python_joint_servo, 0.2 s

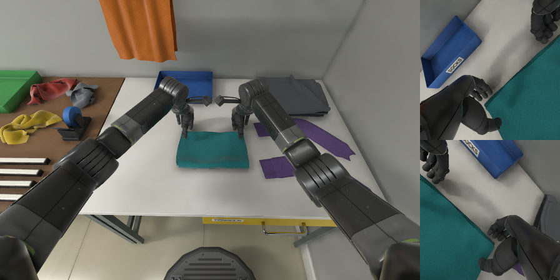R joints 49 8 -36 60 26 -82 19, 575 -112 840, -34 -4 -94, 93 12 -34, 53, tips 15 13 124, 21 80 125, 4 80 125, -13 81 122, -27 82 109. L joints 56 11 -54 57 40 -77 27, 577 91 840, -34 6 -94, -93 14 34, 53, tips 15 -13 125, 21 -81 125, 4 -80 125, -13 -81 121, -28 -83 110. Torso joints 354. Base. Head 0 52. Camera 72 0 1438, 61 0 -79, 0 -100 0
right.servo_j([0.858, 0.135, -0.632, 1.044, 0.452, -1.438, 0.330])
right.gripper.move(0.053)
right.move_thumb(0.015, 0.013, 0.124)
right.move_index(0.021, 0.080, 0.125)
right.move_middle(0.004, 0.080, 0.125)
right.move_ring(-0.013, 0.081, 0.122)
right.move_little(-0.027, 0.082, 0.109)
left.servo_j([0.986, 0.191, -0.948, 0.998, 0.691, -1.341, 0.463])
left.gripper.move(0.053)
left.move_thumb(0.015, -0.013, 0.125)
left.move_index(0.021, -0.081, 0.125)
left.move_middle(0.004, -0.080, 0.125)
left.move_ring(-0.013, -0.081, 0.121)
left.move_little(-0.028, -0.083, 0.110)
torso.move(0.354)
base.move(0.000, 0.000, 0.000)
head.move(0.000, 0.907)

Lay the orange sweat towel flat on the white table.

right.servo_j([0.857, 0.135, -0.632, 1.048, 0.452, -1.440, 0.332])
right.move_middle(0.004, 0.081, 0.125)
right.move_little(-0.027, 0.083, 0.109)
left.servo_j([0.984, 0.192, -0.948, 1.005, 0.690, -1.344, 0.467])
left.gripper.move(0.052)
left.move_index(0.021, -0.080, 0.125)
left.move_middle(0.004, -0.081, 0.125)
left.move_ring(-0.013, -0.081, 0.122)
left.move_little(-0.027, -0.083, 0.110)
head.move(0.000, 0.906)
